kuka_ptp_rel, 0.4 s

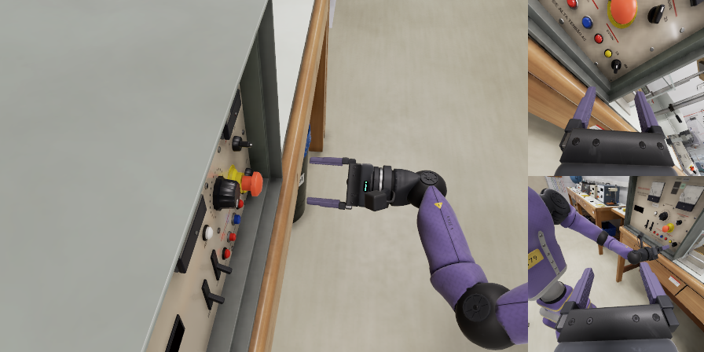R joints 60 35 -25 87 -47 88 -64, 359 -66 1134, -27 95 -12, 94 29 19, 68. L joints 42 35 -44 86 -40 -77 -46, 509 309 974, 71 70 -1, 48 -47 74, 57. Torso joints 355. Camera 101 650 1563, 59 -35 -73, -57 -82 -7

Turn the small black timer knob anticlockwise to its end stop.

R: PTP_REL {A1 0.03, A2 -0.03, A3 -0.02, A4 -0.09, A5 -0.01, A6 0.03, A7 -0.03}
L: PTP_REL {A1 -1.43, A2 -0.15, A3 -0.28, A4 3.19, A5 -0.99, A6 -2.88, A7 -0.67}
L: GRIP(68.0)
